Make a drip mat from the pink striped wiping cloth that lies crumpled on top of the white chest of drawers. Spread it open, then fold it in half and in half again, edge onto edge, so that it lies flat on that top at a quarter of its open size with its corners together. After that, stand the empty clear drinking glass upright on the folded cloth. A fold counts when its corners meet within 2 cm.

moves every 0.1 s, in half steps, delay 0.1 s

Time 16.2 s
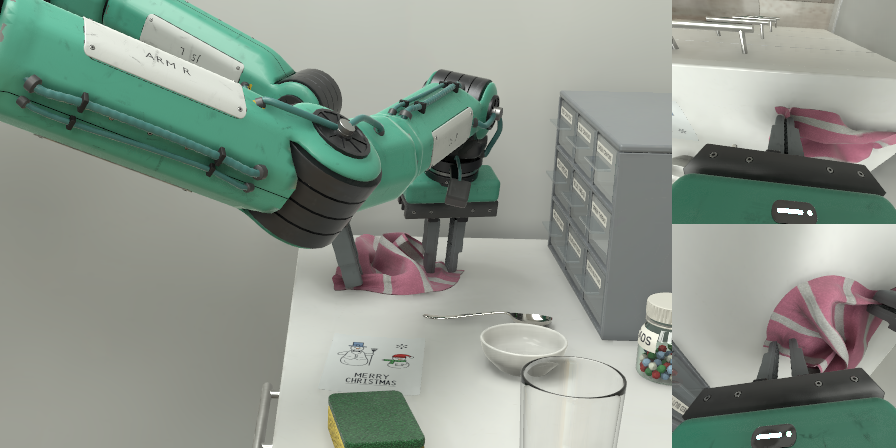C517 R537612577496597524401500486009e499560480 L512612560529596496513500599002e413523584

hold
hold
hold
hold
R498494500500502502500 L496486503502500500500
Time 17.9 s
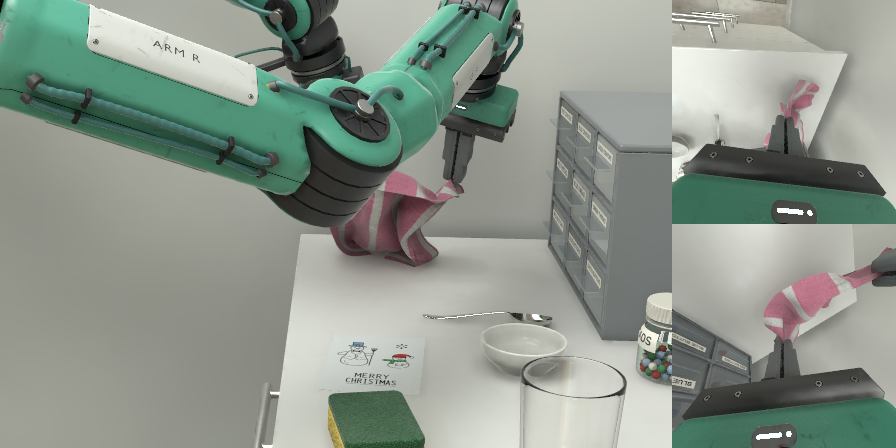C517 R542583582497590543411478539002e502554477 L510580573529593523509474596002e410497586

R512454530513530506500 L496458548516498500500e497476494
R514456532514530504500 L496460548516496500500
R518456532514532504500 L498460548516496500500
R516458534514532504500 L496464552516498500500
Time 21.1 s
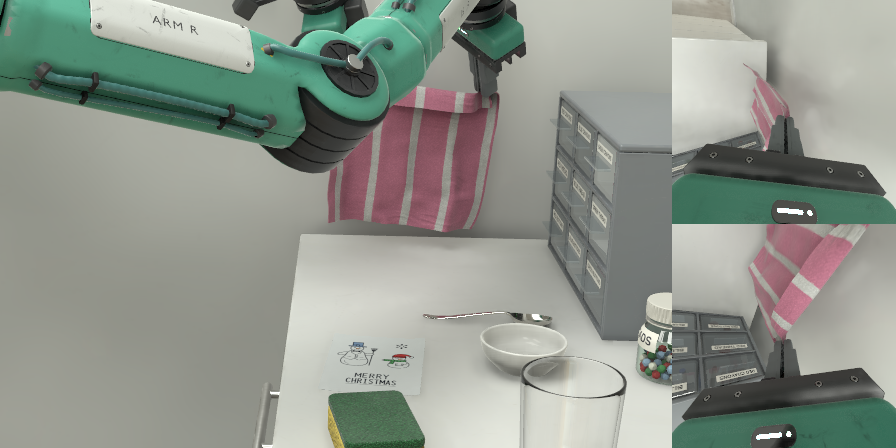C517 R552560600519578559444459572002e500545489 L510560601528584546505450587002e405487588

hold
hold
hold
hold
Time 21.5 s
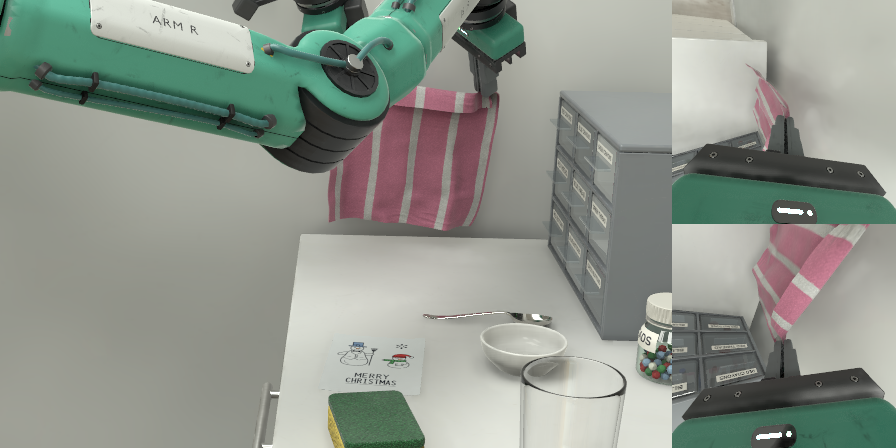C517 R552560600519578559444459572002e500545489 L510560601528584546505450587002e405487588

hold
hold
hold
hold
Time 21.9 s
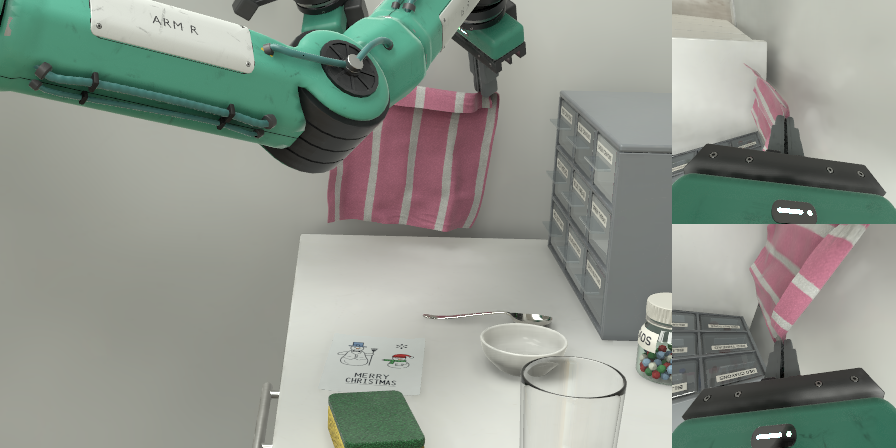C517 R552560600519578559444459572002e500545489 L510560601528584546505450587002e405487588

hold
hold
hold
hold
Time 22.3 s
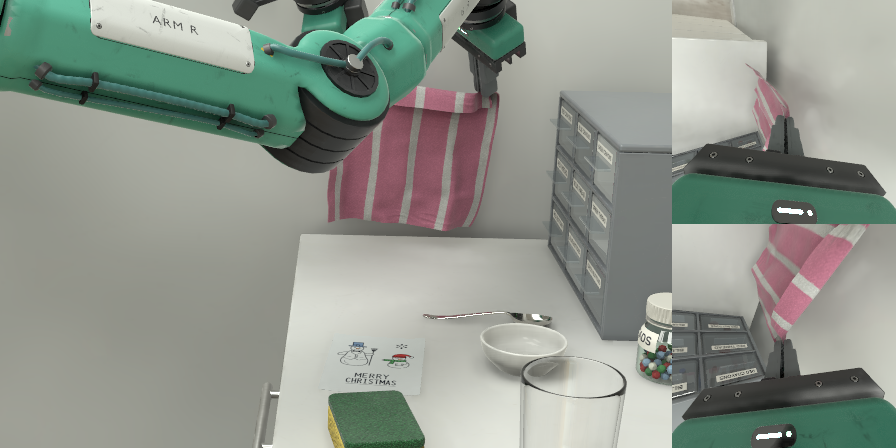C517 R552560600519578559444459572002e500545489 L510560601528584546505450587002e405487588

hold
R497512492 L497514492
R498528482 L497530479
R499542462496500500500e508526467 L497546461498500500500
R499548445492500499500 L497552445494500499500
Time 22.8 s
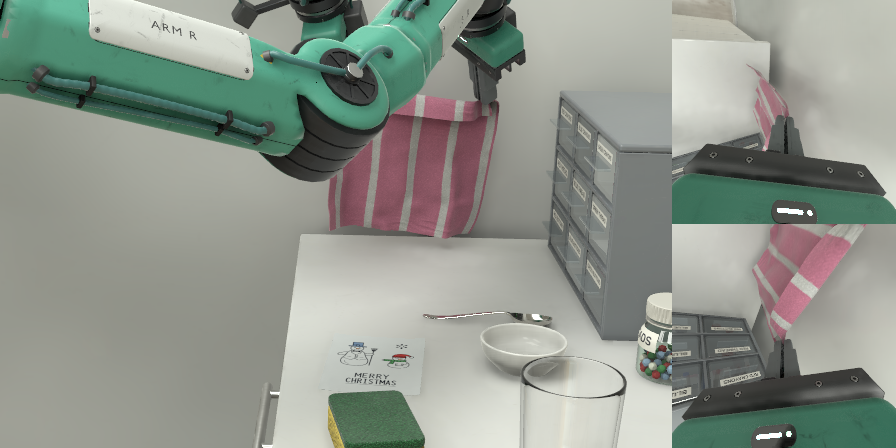C517 R552563598519578559444459572002e500548487 L510563599528584546505450587002e406489588

R498554435490500501500 L496554435490500499500
R496554433488500500500 L496552433486500500500
R496556433484500500500 L496556435482500500500
R496558435480500501500 L496556435480500500500
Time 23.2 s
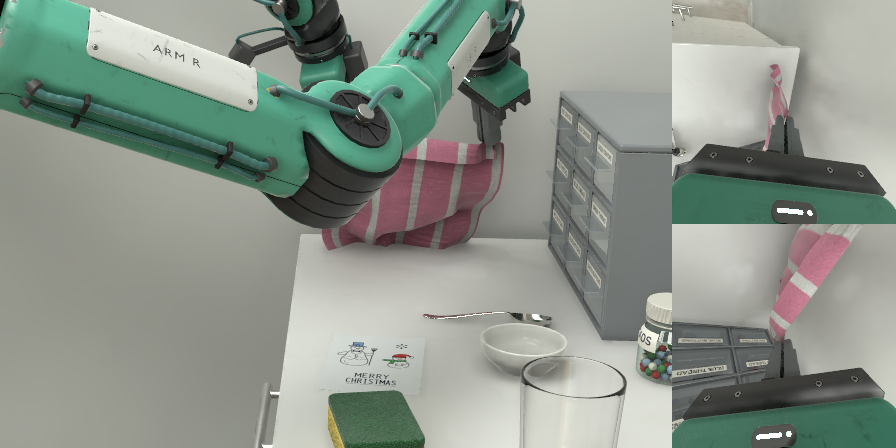C517 R552575585519582554444464575002e502555476 L510575586528587540505457590002e409494585

R498558435476500501500 L496558435478500499500
R498558433476500499500 L496558433476500499500
R497556431476500499500 L497554431474500499500
R499552429472500500500 L497550429472500500500
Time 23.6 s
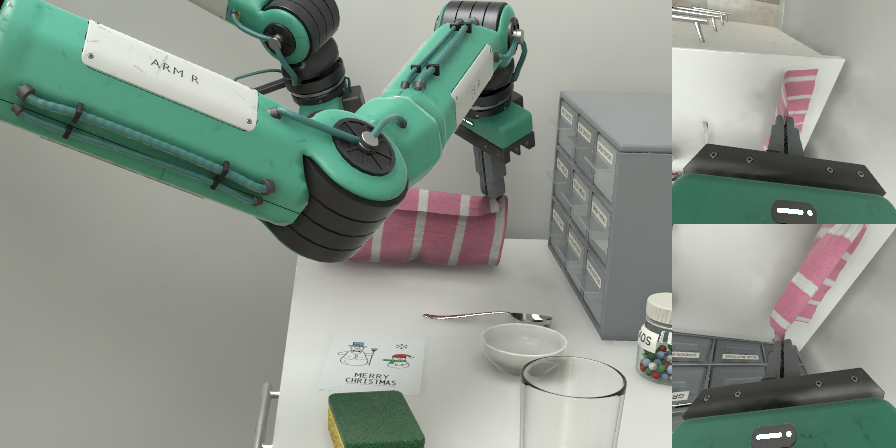C517 R552588571519590540444477579002e503559467 L510588572529592526505472596002e412503585

R497548425470500500500 L497548427470500500500
R499544425470500500500 L497546427470500500500
R498546437476500501500 L496546437476500499500e507544491
R498546455484500500500 L496546455484500498500e507540489
